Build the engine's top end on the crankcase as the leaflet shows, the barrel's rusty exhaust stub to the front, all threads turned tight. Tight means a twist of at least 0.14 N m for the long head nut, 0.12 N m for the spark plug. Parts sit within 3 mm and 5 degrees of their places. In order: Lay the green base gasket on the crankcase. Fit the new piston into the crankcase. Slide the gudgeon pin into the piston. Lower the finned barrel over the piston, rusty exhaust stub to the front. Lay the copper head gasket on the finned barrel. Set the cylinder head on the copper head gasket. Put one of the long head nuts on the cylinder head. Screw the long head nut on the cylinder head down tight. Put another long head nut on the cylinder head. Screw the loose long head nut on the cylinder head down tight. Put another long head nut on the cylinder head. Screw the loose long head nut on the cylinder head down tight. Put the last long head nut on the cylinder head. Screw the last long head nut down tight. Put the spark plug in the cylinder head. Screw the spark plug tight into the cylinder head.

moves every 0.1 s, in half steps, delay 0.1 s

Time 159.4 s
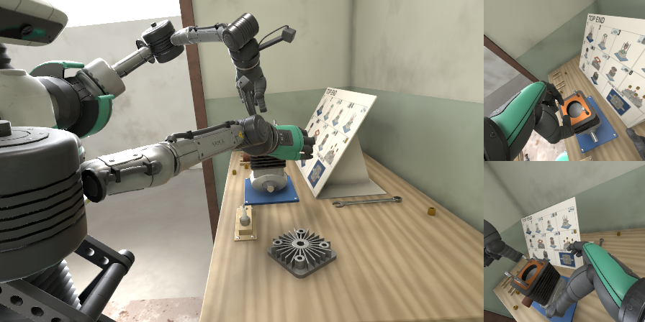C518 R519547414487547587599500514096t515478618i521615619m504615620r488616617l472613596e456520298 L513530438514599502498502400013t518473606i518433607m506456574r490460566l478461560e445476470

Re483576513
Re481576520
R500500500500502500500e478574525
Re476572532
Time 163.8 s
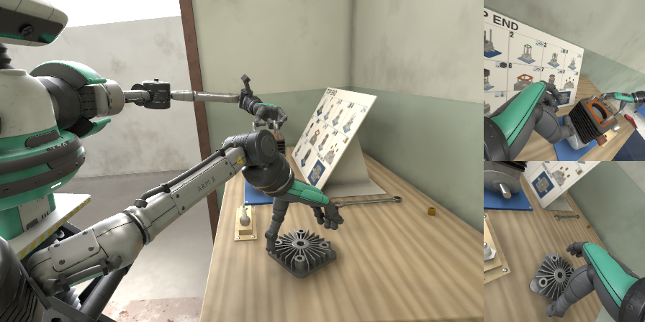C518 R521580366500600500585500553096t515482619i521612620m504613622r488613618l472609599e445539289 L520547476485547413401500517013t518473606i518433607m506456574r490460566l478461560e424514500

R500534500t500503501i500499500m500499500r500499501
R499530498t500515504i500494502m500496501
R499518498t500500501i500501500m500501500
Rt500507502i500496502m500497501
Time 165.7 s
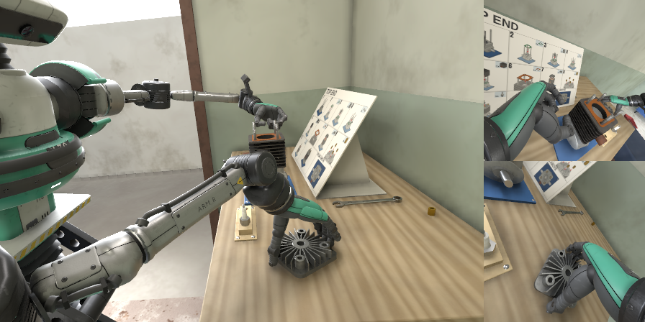C518 R521586366501600500585499553096t515484621i521614620m504603625r488604621l472607601e444541289 L520547476485547413401500517013t518473606i518433607m506456574r490460566l478461560e424514500

hold
Rm500494500
Rt500506502i500495502m500497501r500499500l500498501
Rt500521504i500488504m500493501r500497501l500497502
Rt500536504i499481505m500489501r500495501
Rt501536502i499482504m500487501r500495501
Rt500535502i499484504m500478499r500494501l500499501
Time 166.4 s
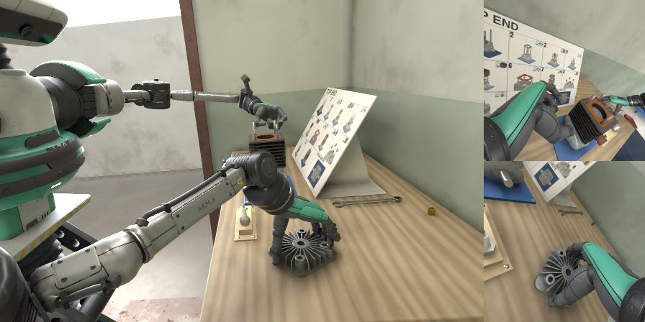C518 R521586366501600500585499553096t516493623i521605623m504603625r488603622l472605602e444541289 L519547476485547413401500517013t518473606i518433607m506456574r490460566l478461560e424514500

Rt501543500i500476505m501474498r500493501l500498501
Rl500499501
Ri500476505m501475499l500501500
hold
Rt500545500l500499501
R500500500t499545500m501476499l500501500
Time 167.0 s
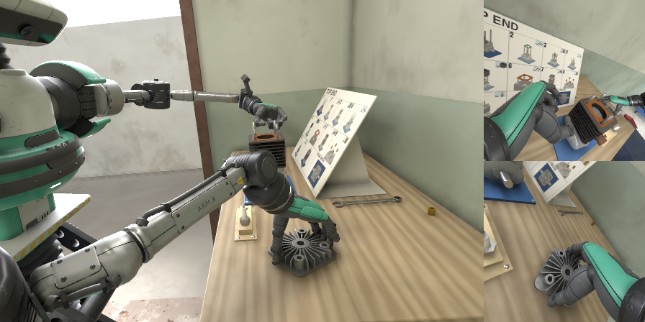C518 R521586366500600501585499553096t516491623i521606624m503602625r487602622l472603603e444541289 L519547476485547413401500517013t518473606i518433607m506456574r490460566l478461560e424514500

R500492500
R502484499l500498501
R502474499l500501500
R500466500
R500462500
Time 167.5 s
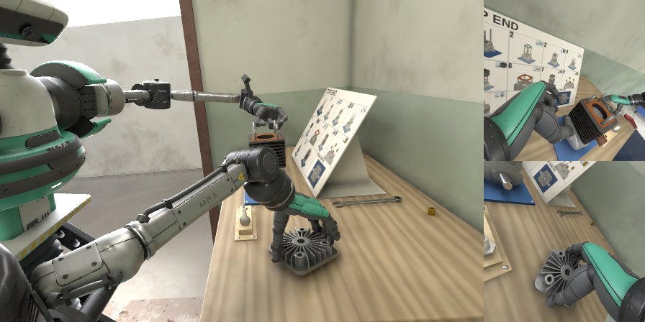C518 R521584366500600500585500553096t516491623i521605624m503602625r487602622l472603603e445541289 L520547476485547413401500517013t518473606i518433607m506456574r490460566l478461560e424514500

R500458500t498546500i499476505r501494501l500498501
R498460501
R498472501l500497501
R500488500
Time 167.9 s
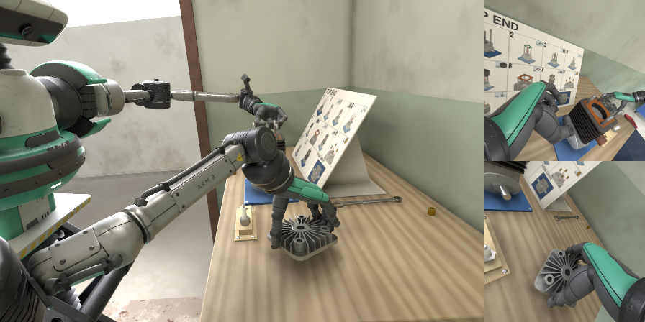C518 R521576366500600500585500553096t516491623i521606624m503602625r487602622l472601604e446538289 L520547476485547413401500517013t518473606i518433607m506456574r490460566l478461560e424514500

Ri499474505l500497501
hold
Ri500474505l499498501
hold
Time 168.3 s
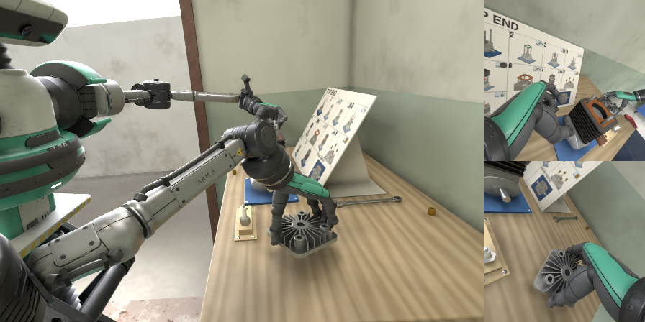C518 R521575366500600500585500553096t516491623i520606624m504601625r488602622l473597606e446538289 L520547476485547413401500517013t518473606i518433607m506456574r490460566l478461560e424514500

Ri500477504l500497501
hold
Rl500497501
Rm501476499l499501500
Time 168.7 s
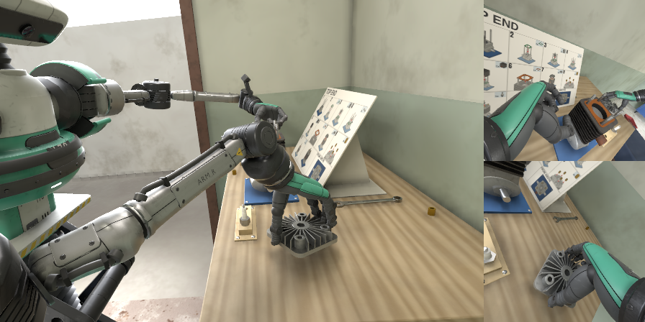C518 R521575366500600500585500553096t515492623i521604624m504601625r488602622l473592608e446538289 L520547476485547413401500517013t518473606i518433607m506456574r490460566l478461560e424514500

R498496501
R498494501
Rm500475498r500493501l499499500
hold
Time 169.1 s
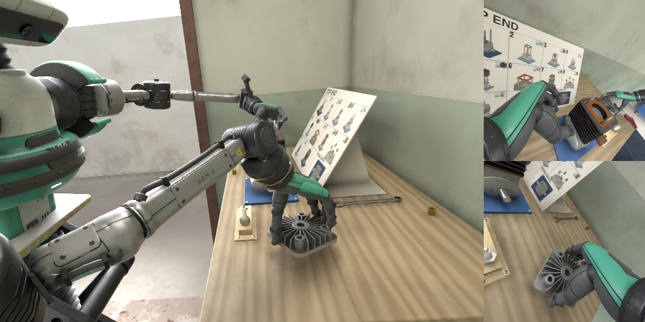C518 R521575366500600500585500553096t515492623i521604624m504601625r488602622l473593608e446538289 L520547476485547413401500517013t518473606i518433607m506456574r490460566l478461560e424514500

Rl499501500
hold
hold
Le498516501
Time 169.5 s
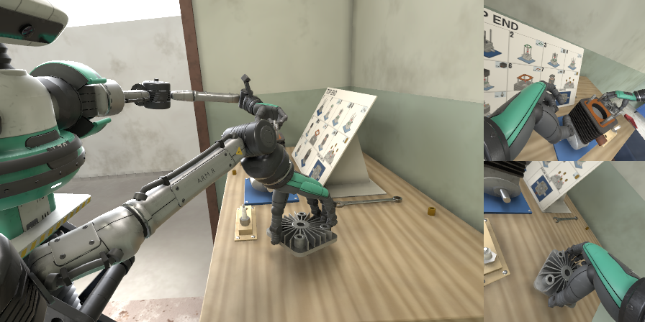C518 R521575366500600500585500553096t515492623i520604624m504601625r488602622l472594608e446538289 L520547476485547413401500517013t518473606i518433607m506456574r490460566l478461560e424514500

Re501494498 Le498526499
Le498526499
Le498522499
Le497526497
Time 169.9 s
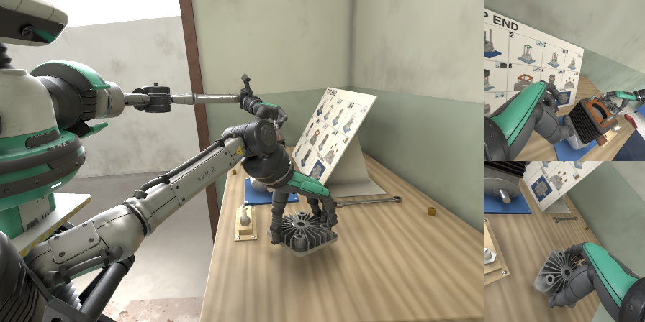C518 R521575366500600500585500553096t515492623i520604624m504601625r488602622l472594608e446537288 L520547476485547413401500517013t518473606i518433607m506456574r490460566l478461560e423519500

Ri501479504l501500500 Le499526496
Le500526494
Le500528494
Le502528493
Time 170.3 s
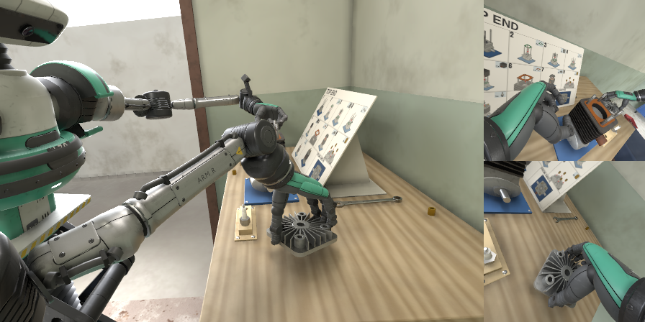C518 R521574366500600500585500553096t515492623i521604624m504601625r488602622l473594607e446537288 L520547476485547413401500517013t518473606i518433607m506456574r490460566l478461560e423525499

L498500501e503530491
L499498502e505530488
Le504530486
Le506532484
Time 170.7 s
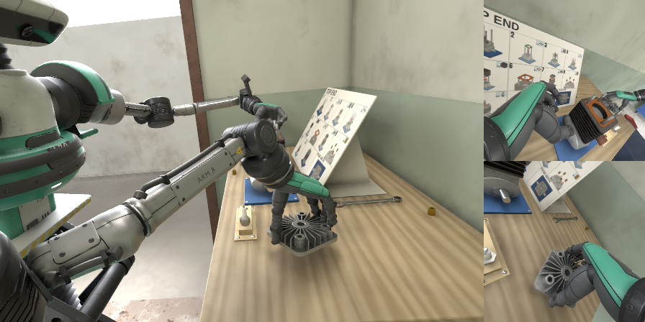C518 R521575366500600500585500553096t515492623i521604624m504601625r488602622l473594607e446537288 L520547476485547413401500517013t518473606i518433607m506456574r490460566l478461560e424531497

Le509532483
Le511532480
Le512532478
L498498501e515532475
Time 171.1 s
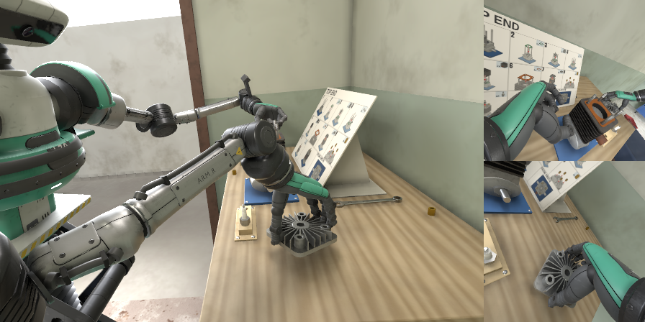C518 R521575366500600500585500553096t515492623i521604624m504601625r488602622l473594607e446537288 L520547476485547413401500517013t518473606i518433607m506456574r490460566l478461560e426538493

Rt500545500i500480504l499499500 Le515522479
L498500501
hold
hold
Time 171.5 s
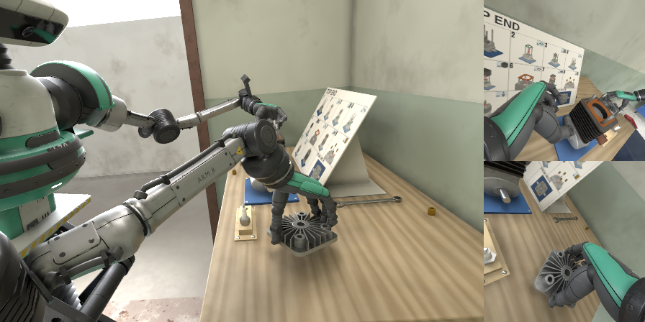C518 R521574366500600500585500553096t515492623i521604624m504601625r488602622l472594607e446537288 L520547476485547413401500517013t518473606i518433607m506456574r490460566l478461560e428541490

L500498500
hold
R498496499 L499498498500498500500
R497496497 L497498497 B501501500
R494496495 L494498495 B502502500
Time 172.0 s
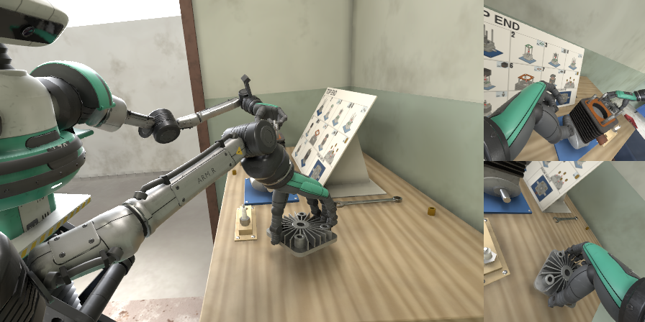C518 R521575366500600500585500553096t515492623i521604624m504601625r488602622l472594607e446537288 L520547476485547413401500517013t518473606i518433607m506456574r490460566l478461560e428541490

R494498493 L494500493 B502504500
R493498492 L493500492 B503505500
R493496490 L491498492 B504505500
R490496488i500481504r500492502l501499501 L488498489 B505506500
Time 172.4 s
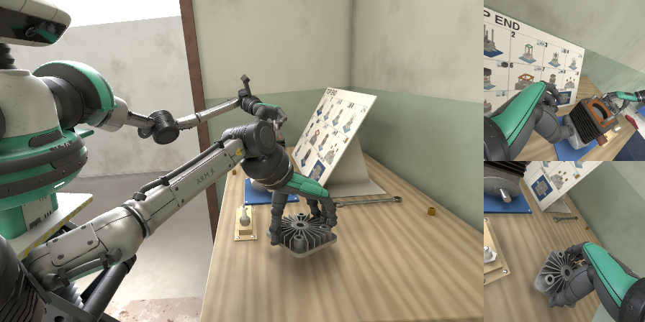C518 R521575366500600500585500553096t515492623i521604624m504601625r488602622l472594607e446537288 L520547476485547413401500516013t518473606i518433607m506456574r490460566l478461560e427542492

R489498484 L489500484 B505507500
R487498483 L489500483 B506508500
R487496483r500493501 L487500485 B506509501
R486496481 L484498482 B507510501
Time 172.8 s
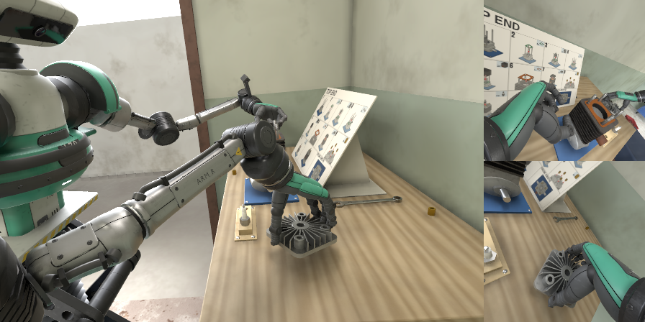C518 R521575365500600500585500553096t515492623i521605624m504601625r488602622l473593608e446537288 L520547476485547413401500516013t518473606i518433607m506456574r490460566l478461560e426544496

R485496479 L484500480 B507510500
R483496478 L483498478 B508511500
R482498474 L482498476 B508512500
R480498475 L480498477 B509512501
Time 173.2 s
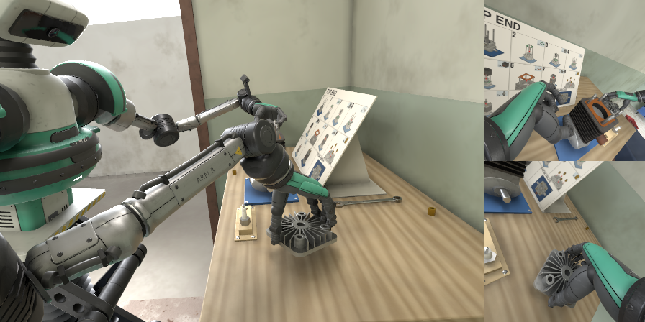C518 R521575366500600500585500553096t515492623i521605624m504601625r488602622l473593608e446537288 L520547476485547413401500516013t518473606i518433607m506456574r490460566l478461560e424546501

R480496475 L480500477 B509512500
R479496473 L480500475 B510513500
R481498470 L479500473 B510514500
R479498473 L479500473 B510514501
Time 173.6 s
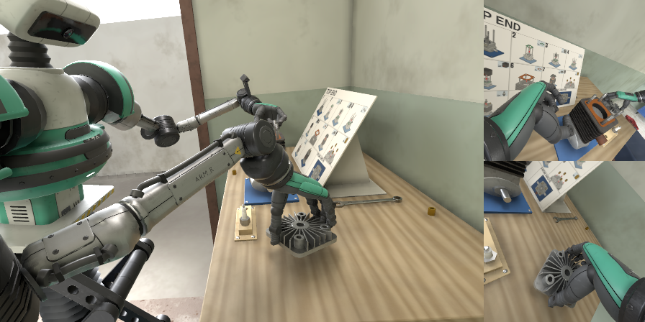C518 R521574365500600500585500553096t515492623i521605624m504601625r488602622l473593608e445536288 L519547476485547413401500516013t518473606i518433607m506456574r490460566l478461560e423548507

R480496475 L479500473500502500500 B510514501
R477496473i501482504 L479498471 B510514500
R478496469 L479498471 B510514500
R478498469 L479500471 B510514500
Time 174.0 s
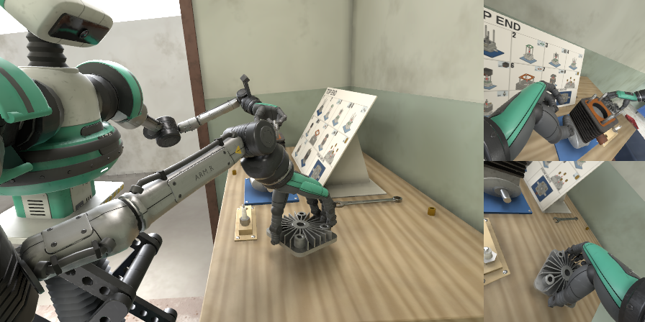C518 R521575366500600500585500553096t515492623i521605624m504601625r488602622l473593608e445535289 L520547476485547413401500517013t518473606i518433607m506456574r490460566l478461560e423550513

R479498471 L479498473 B510515501
R479498473 L479498473 B510515501
R480496475 L480500475 B510514501
R479496473498502501500 L479500473 B510513500
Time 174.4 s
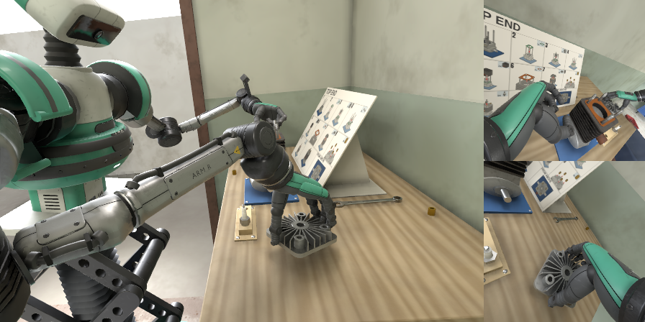C518 R521575366500600500584500554096t515492623i521605624m504601625r488602622l473593608e443532291 L519547476485547413401500517013t518473606i518433607m506456574r490460566l478461560e423552521

R479496473 L479498471 B510513500
R481496472 L482498474 B509513500
R482498476 L483500478 B509512501
R483498478 L481500479 B508511500
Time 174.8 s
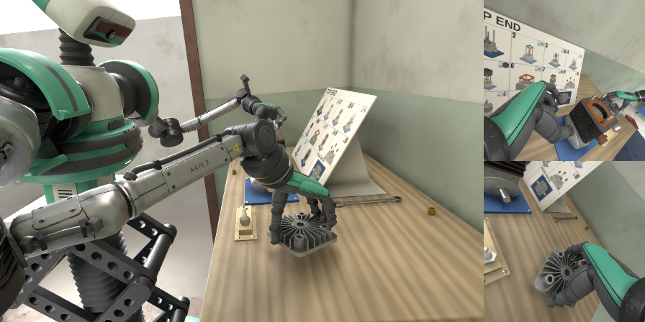C518 R521574366500600500585500553096t515492623i521605624m504601625r488602622l473593608e442529292 L520547476485547413401500517013t518473606i518433607m506456574r490460566l478461560e423553525

R483496478 L483498478 B508511500
R485496477 L485498477 B507510500
R485498479 L486498481e487498504 B507510501
R487498483 L487500483 B506509500
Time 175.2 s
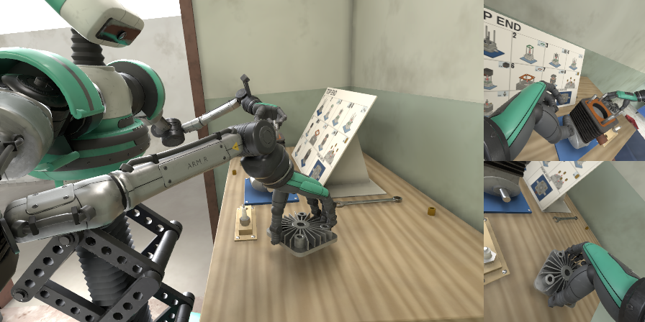C518 R521574366500600500585500553096t515492623i521605624m504601625r488602622l473593608e440526294 L520547476485547413401500517013t518473606i518433607m506456574r490460566l478461560e424554530

R487496485 L487500485 B506508500
R490496486 L490500486 B505507500
R490498486 L490498486 B505506501
R491498490 L491498490 B504505500
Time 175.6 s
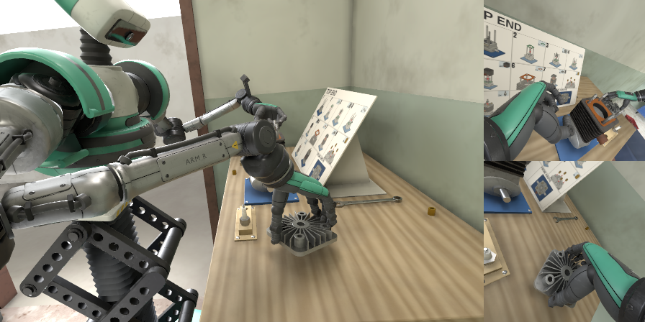C518 R521574366500600500585500553096t515492623i521605624m504601625r488602622l473593608e439524295 L520547476485547413401500517013t518473606i518433607m506456574r490460566l478461560e424554533

R493496492 L493498492 B503504500
R496496493 L496498493 B502503500
R496496495 B501502500
L498500499
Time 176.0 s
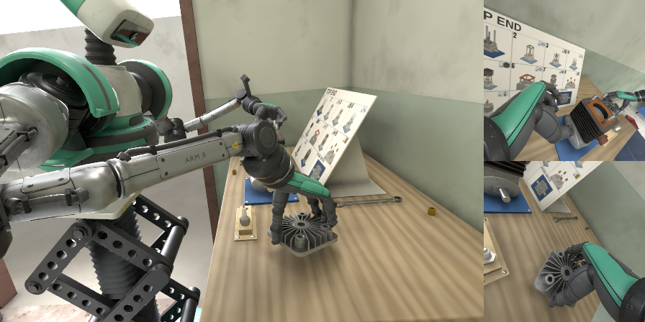C518 R521574366500600500585500553096t515492623i521605624m504601625r488602622l473593608e438522296 L520547476485547413401500517013t518473606i518433607m506456574r490460566l478461560e424554535

L498500499
hold
Rt500544500i500483504m501474499r500492502l500499500
hold
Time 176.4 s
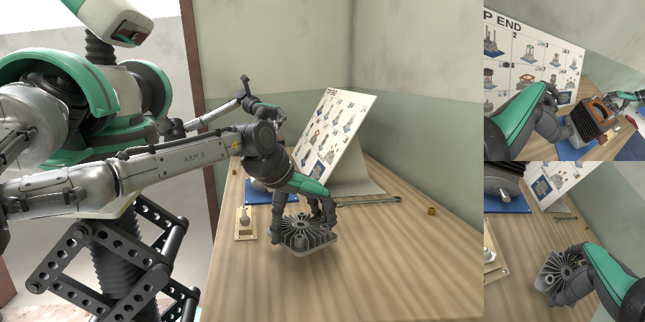C518 R521575366500600500585500553096t515492623i521605624m504601625r488602622l473593608e438522296 L520547476485547413401500517013t518473606i518433607m506456574r490460566l478461560e424555535

Rl499500500
hold
hold
R497474524500506500500
R494448550499510498500
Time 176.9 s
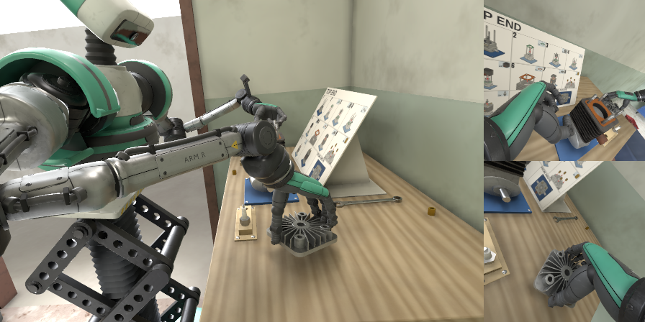C518 R521574366499600500585501553096t515492623i521605624m504601626r488602623l472593608e439523296 L520547476485547413401500517013t518473606i518433607m506456574r490460566l478461560e424555535

R494428571501514498500
R492420579501518498500
R492416584501518498500
R492416584499518498500t499544500m500474498r500493501l501500500
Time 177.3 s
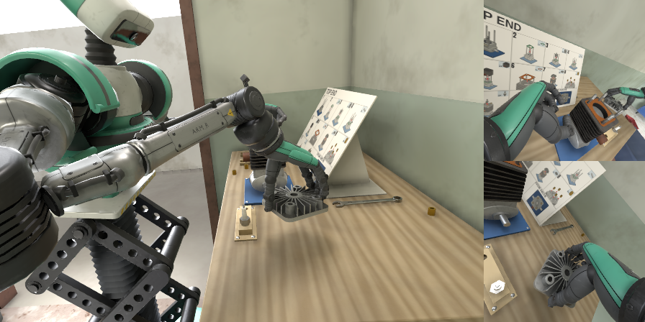C518 R520562379501600500590499544096t516492623i521605624m504601626r488602623l472593608e447526300 L520547476485547413401500517013t518473606i518433607m506456574r490460566l478461560e424555535

R492416584499518498500
R492416586501518498500
R492416586501518498500e596478582
R492416584501518498500e590464590
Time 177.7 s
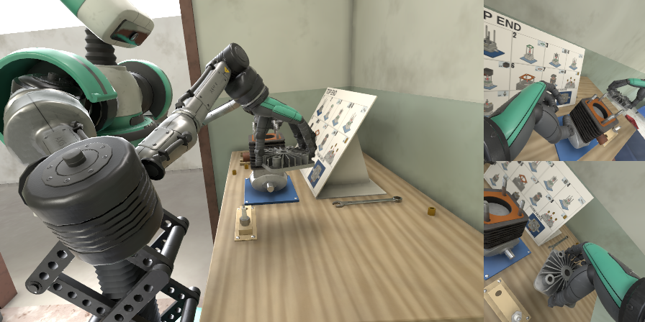C518 R518543399503600501595497530096t515492623i521605624m503601626r487602623l473593608e472526318 L520547476485547413401500517013t518473606i518433607m506456574r490460566l478461560e424555535

R490418586499518498500e581454597
R490424591499518498500e568428596
R490438599501520496500e554404588
R489456603501520496500e538394593
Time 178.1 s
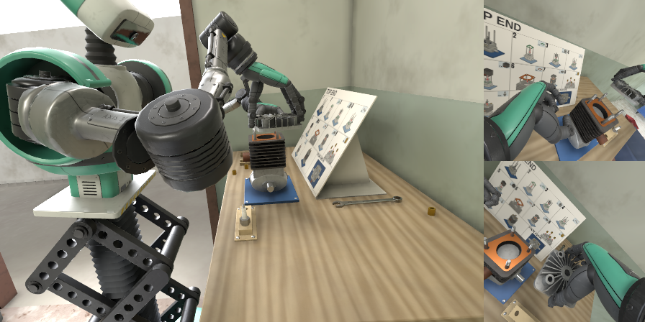C518 R517527417505600500599496517096t515492623i521605624m503601626r487602623l473593608e487512338 L520547476485547413401500517013t518473606i518433607m506456574r490460566l478461560e424554535

R486482608501518498500e524400595
R488502608501516498500e512412595
R491518588501514498500e501430581
R492520565501510498500e495444560
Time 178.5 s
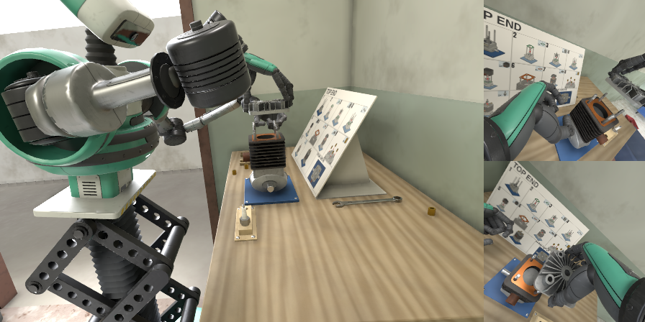C518 R515525439507600499600493503096t515492623i521605624m503601626r487602623l473593608e490493357 L520547476485547413401500517013t518473606i518433607m506456574r490460566l478461560e424554535

R495512533e497468530
R498504509502502499500
hold
R499496498
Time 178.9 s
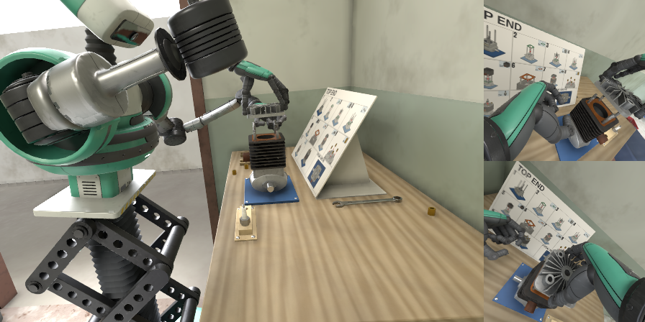C518 R514527446507600499600493499096t515492623i521605624m503601626r487602623l473593608e489490361 L519547476485547413401500517013t518473606i518433607m506456574r490460566l478461560e424555535

hold
hold
Rt498544500i501483504
hold
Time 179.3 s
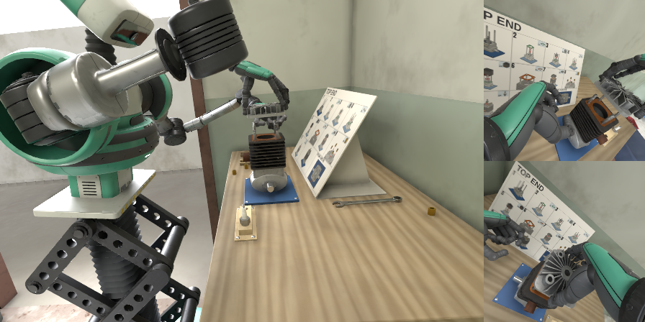C518 R514527446507600499600493499096t515492623i521605624m503601626r487602623l473593608e489490361 L520547476485547413401500517013t518473606i518433607m506456574r490460566l478461560e424555535

R500498500
R496506501
R494514500498498501500
R494518500
R496516499
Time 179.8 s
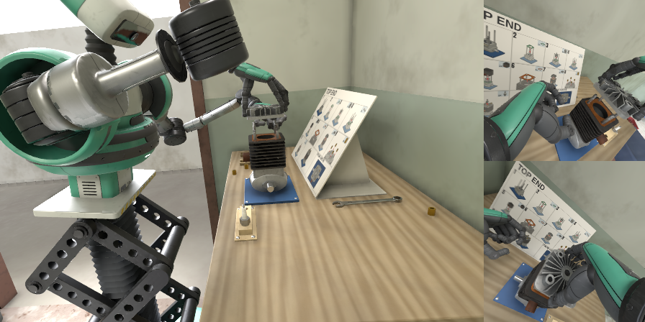C518 R514529446507600499600493500096t515492623i521605624m503601626r487602623l473593608e490490361 L520547476485547413401500517013t518473606i518433607m506456574r490460566l478461560e424555535

R496510499
R498506499
R498504501
R498506501
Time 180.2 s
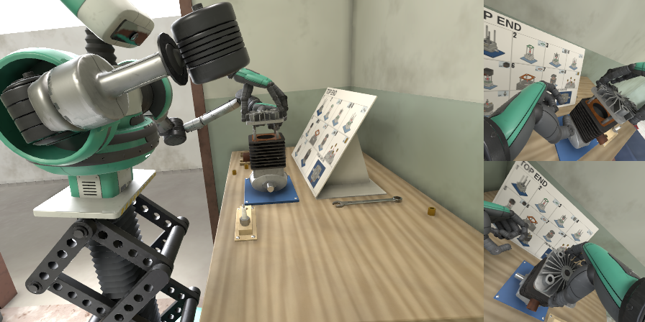C518 R513532446507600499600493500096t515492623i521605624m503601626r487602623l473593608e490492361 L520547476485547413401500517013t518473606i518433607m506456574r490460566l478461560e424555535

R500508500
R499510498
R499518498
R498524501
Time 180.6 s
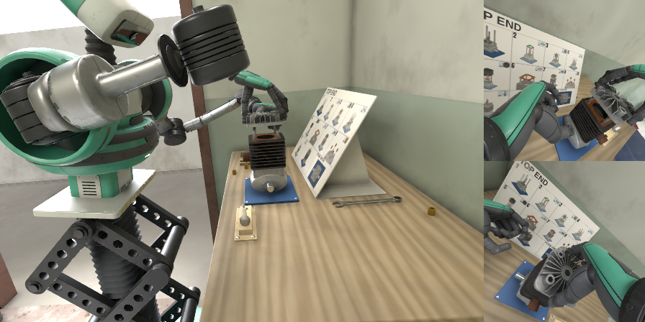C518 R513534446507600499600493500096t515492623i521605624m503601626r487602623l473593608e490493361 L519547476485547413401500517013t518473606i518433607m506456574r490460566l478461560e424555535

R498522501
R498520501
R498520501r500492502l499500500
R498520501
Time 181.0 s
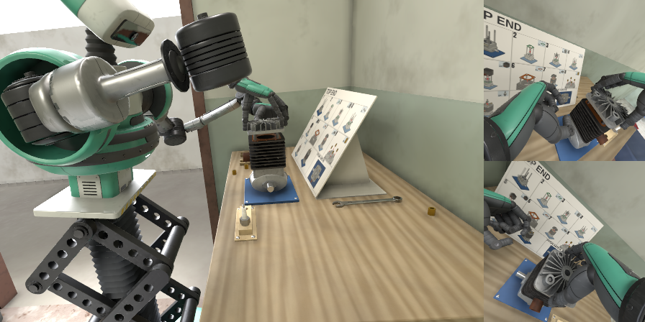C518 R513539446507600499600493500096t515492623i521605624m503601626r487602623l473593608e491495361 L520547476485547413401500517013t518473606i518433607m506456574r490460566l478461560e424555535

R498516501
R498510501
R498504499r500493501l500499501
hold
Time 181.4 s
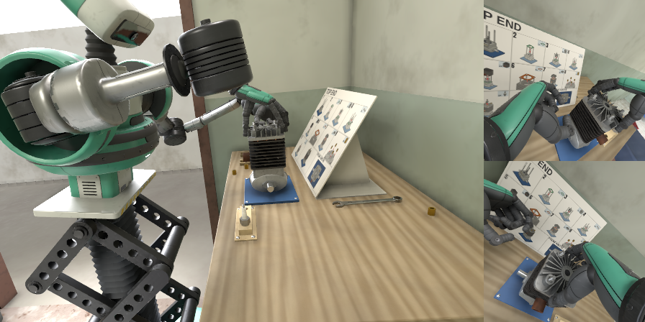C518 R513543446507600499600493500096t515492623i521605624m503601626r487602623l472594608e491497361 L520547476485547413401500517013t518473606i518433607m506456574r490460566l478461560e424555535

hold
Rt500544500l500499501
hold
hold
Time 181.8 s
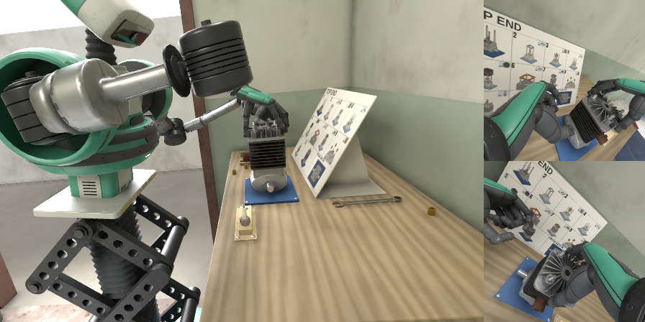C518 R513543445507600499600493500096t515492623i521605624m503601626r487602623l472592608e491497361 L520547476485547413401500517013t518473606i518433607m506456574r490460566l478461560e424555535

R498498501t499522503i500491503m500487501r500497501
Rt499500500i500499500m500499500r500500501l500501500
Rt500498500i500501499m500502500r500501500
R498500501t500498500i500504498m500503500r500502499l500502499
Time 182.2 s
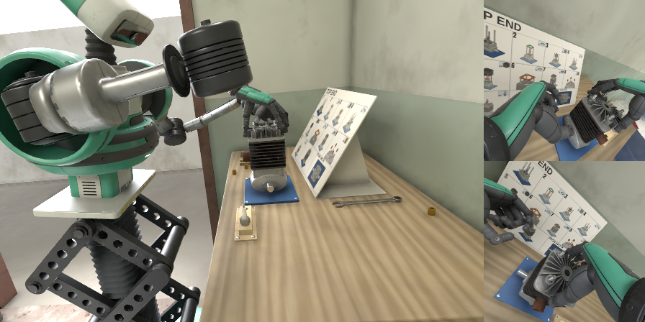C518 R513543445507600499600493500096t514490623i521606624m503601626r487602624l472593608e491497361 L520547476485547413401500517013t518473606i518433607m506456574r490460566l478461560e424555535

Rt501499500i500506497m500503500r500503498l500502499
Rt501499500i500504498m500503500r500504498l500503499
Rt501493497i500507495m500507497r500509496l500509496
Rt501491496i501511493m501506497l500510495
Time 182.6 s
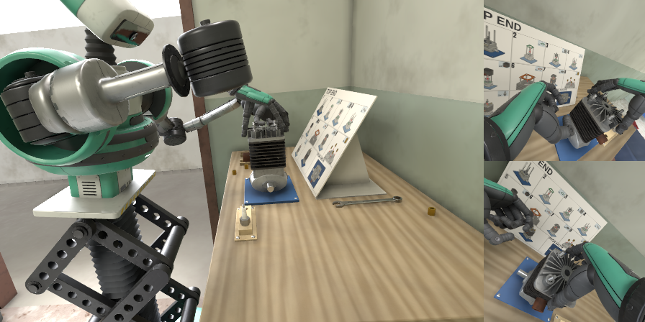C518 R513543446507600499600493500096t515485622i520611622m503607625r487608621l472598606e491497361 L519547476485547413401500517013t518473606i518433607m506456574r490460566l478461560e424555535

Rr500504498l501508496
Rt500499499i500501499
Rt500502501i500495503m500501499l500504497
Ri500493504
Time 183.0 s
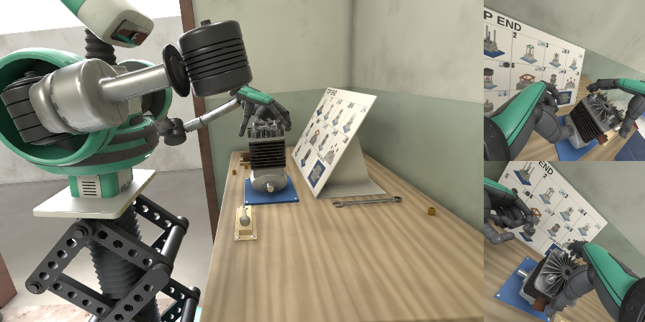C518 R513543446507600499600493500096t515481620i521616618m504611623r487612619l473604602e491497361 L519547476485547413401500517013t518473606i518433607m506456574r490460566l478461560e424555535

Rt500502500i500495503
hold
Rt500501500
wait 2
R500478500e498486499
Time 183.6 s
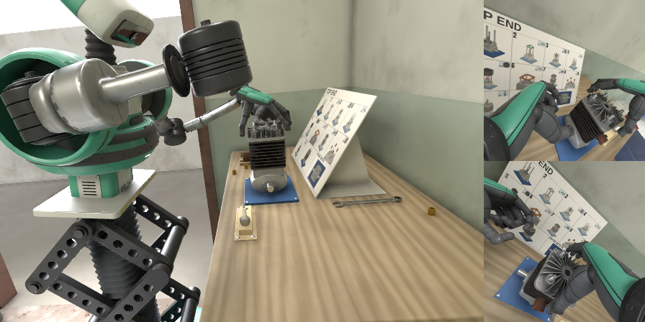C518 R513543446507600499600493500096t515483620i521611621m504611622r487612619l473605602e491497361 L520547476485547413401500517013t518473606i518433607m506456574r490460566l478461560e424555535

R500454500e495474497
R500436500e493468498
R498436501
R498458501
